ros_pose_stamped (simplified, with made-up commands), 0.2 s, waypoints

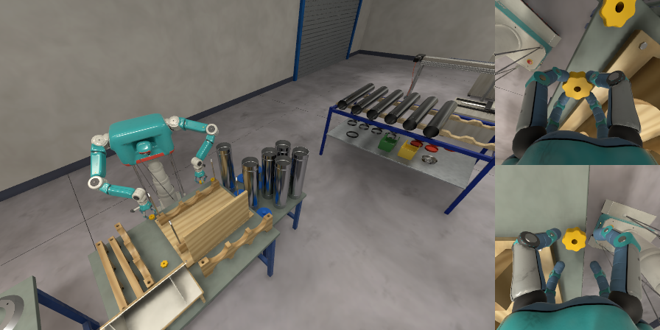R 462 -133 207, 0 0 -100, -87 49 0, 66, tips 0 -40 123, 39 0 123, 0 39 123, -40 0 123. L 337 324 221, 0 -1 -100, 2 100 -1, 38, tips 0 25 123, 25 0 122, 0 -27 123, -27 0 123. Base. Camera 1700 131 1464, -70 33 -64, 46 89 -4
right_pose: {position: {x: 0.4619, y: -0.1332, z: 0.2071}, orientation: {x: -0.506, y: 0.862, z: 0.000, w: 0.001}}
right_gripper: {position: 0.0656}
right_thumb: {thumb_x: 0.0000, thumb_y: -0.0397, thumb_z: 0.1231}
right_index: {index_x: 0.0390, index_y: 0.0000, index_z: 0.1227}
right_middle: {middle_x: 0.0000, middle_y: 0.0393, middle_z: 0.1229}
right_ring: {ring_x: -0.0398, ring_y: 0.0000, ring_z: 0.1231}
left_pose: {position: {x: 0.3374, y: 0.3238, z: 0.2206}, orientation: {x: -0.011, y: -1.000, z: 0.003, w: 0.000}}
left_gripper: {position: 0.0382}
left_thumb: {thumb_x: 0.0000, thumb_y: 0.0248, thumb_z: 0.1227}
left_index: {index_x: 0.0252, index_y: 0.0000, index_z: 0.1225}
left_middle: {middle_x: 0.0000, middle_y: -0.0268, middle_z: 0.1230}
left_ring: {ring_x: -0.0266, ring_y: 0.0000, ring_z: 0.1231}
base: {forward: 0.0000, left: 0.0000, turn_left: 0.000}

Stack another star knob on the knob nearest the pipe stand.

right_pose: {position: {x: 0.4620, y: -0.1332, z: 0.2069}, orientation: {x: -0.506, y: 0.862, z: 0.000, w: 0.001}}
right_gripper: {position: 0.0658}
right_thumb: {thumb_x: 0.0000, thumb_y: -0.0398, thumb_z: 0.1230}
right_index: {index_x: 0.0393, index_y: 0.0000, index_z: 0.1225}
right_middle: {middle_x: 0.0000, middle_y: 0.0391, middle_z: 0.1231}
right_ring: {ring_x: -0.0396, ring_y: 0.0000, ring_z: 0.1231}
left_pose: {position: {x: 0.3241, y: 0.3744, z: 0.2223}, orientation: {x: 0.059, y: -0.998, z: 0.003, w: 0.000}}
left_gripper: {position: 0.0233}
left_thumb: {thumb_x: 0.0000, thumb_y: 0.0058, thumb_z: 0.1140}
left_index: {index_x: 0.0010, index_y: 0.0000, index_z: 0.1098}
left_middle: {middle_x: 0.0000, middle_y: 0.0003, middle_z: 0.1091}
left_ring: {ring_x: 0.0004, ring_y: 0.0000, ring_z: 0.1094}
